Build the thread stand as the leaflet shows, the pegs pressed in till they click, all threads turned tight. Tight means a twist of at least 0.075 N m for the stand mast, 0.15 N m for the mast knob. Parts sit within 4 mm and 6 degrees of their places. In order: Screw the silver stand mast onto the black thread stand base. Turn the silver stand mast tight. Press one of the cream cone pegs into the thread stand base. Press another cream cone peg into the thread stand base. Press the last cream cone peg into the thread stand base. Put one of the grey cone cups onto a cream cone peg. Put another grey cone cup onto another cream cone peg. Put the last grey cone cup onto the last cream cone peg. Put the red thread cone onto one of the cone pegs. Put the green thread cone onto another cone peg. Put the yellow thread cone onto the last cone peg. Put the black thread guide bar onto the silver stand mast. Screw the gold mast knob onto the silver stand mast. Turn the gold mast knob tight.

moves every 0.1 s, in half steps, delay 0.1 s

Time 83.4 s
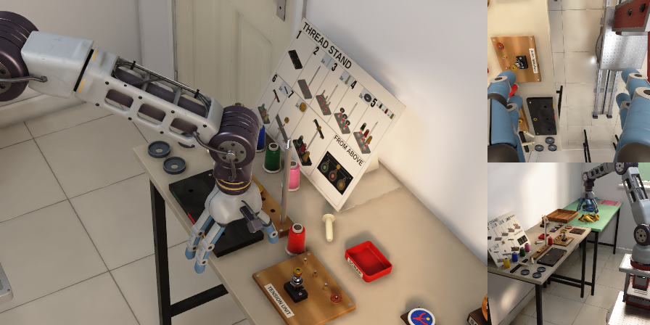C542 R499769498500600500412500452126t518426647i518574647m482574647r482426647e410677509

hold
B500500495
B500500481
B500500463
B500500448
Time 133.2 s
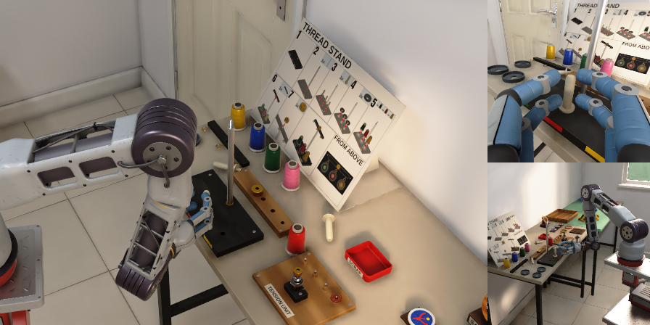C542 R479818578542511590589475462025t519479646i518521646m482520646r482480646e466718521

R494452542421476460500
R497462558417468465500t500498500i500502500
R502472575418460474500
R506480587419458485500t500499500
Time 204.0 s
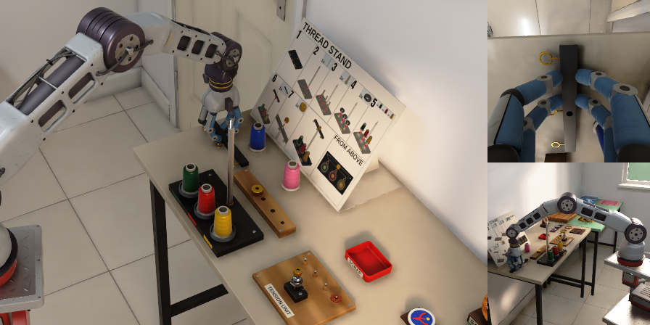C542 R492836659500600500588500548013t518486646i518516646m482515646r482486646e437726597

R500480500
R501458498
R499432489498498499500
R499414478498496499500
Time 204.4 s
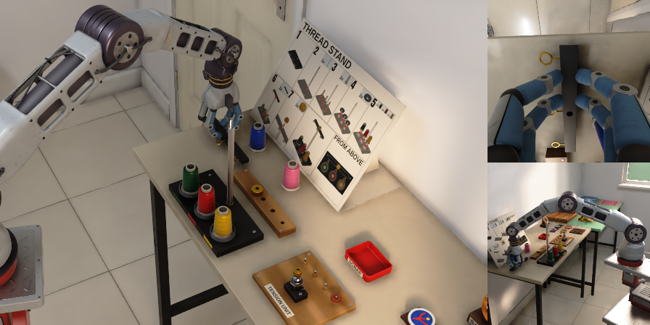C542 R492830659500600500588500548013t518487645i518516646m482515646r482486646e436721596

R499402460500492500500
R499400442500488500500
R498400434500488500500
R498402432497488501500
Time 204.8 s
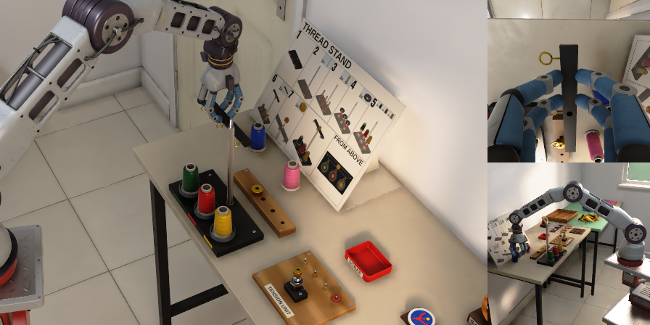C542 R491809649500600500584499554013t518487645i518516646m482515646r482486646e431703585

R500402428497490501500
R500406426500490500500
R501408422500492500500
R502410420
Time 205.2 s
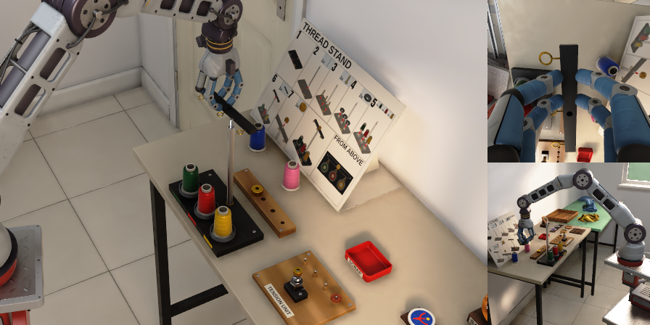C542 R491789633500600501580499560013t518487645i518516646m482515646r482486646e426688572

R506416415
R508424410
R512436403497504501500
R515448395499506502500
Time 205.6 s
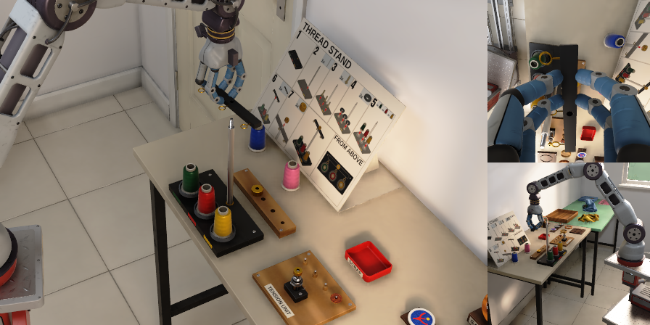C542 R493771614500600500579500561013t518487645i518516646m482515646r482486646e420677559

R519468390500508500500
R521482389500508500500
R519494407
R516500429498504499500
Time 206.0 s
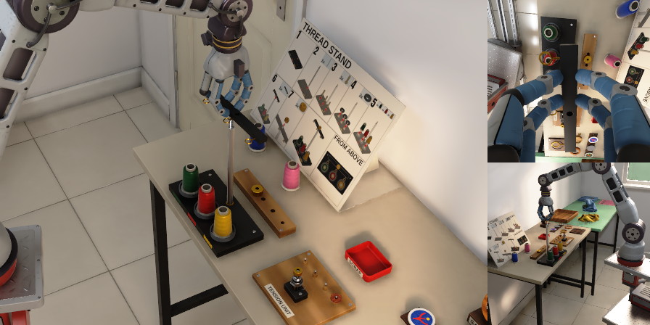C542 R497765591500600501583500556013t518487645i518516646m482515646r482486646e417672547

R511504455
R507502475
R501500490500500500500
hold
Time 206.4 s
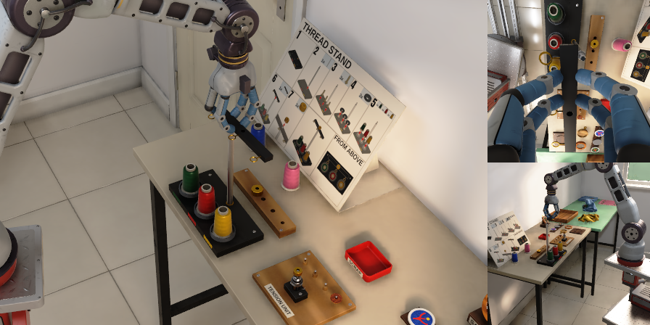C542 R499765582500600501583500555013t518487645i518516646m482515646r482486646e417672545

hold
hold
R497500516
R491502533
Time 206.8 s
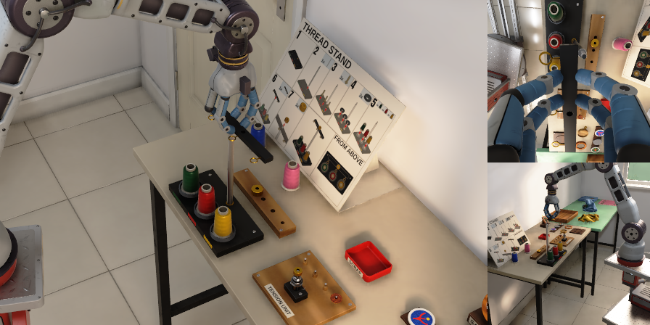C542 R499765582500600501583500555013t518487645i518516646m482515646r482486646e417671545

R484502545
R482502551501500498500
R484502554
R484502554
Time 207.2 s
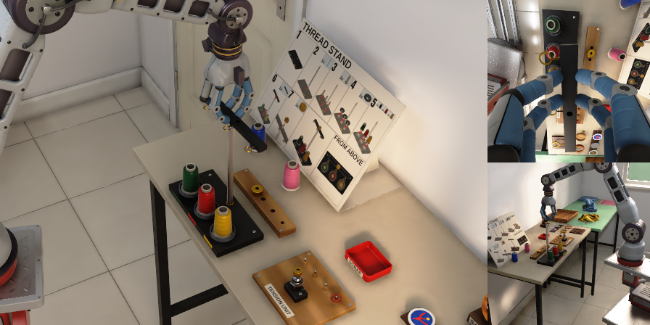C542 R495766594501600501583499555013t518487645i518516646m482515646r482486646e417672549

R485504543
R489508532
R494510517503500499500
R498510506
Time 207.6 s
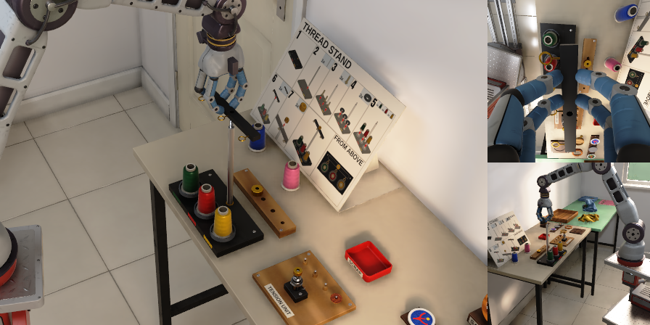C542 R493767601501600501583499555013t518487645i518516646m482515646r482486646e417673552

R500510500
R500512500
R500510500
R500508500
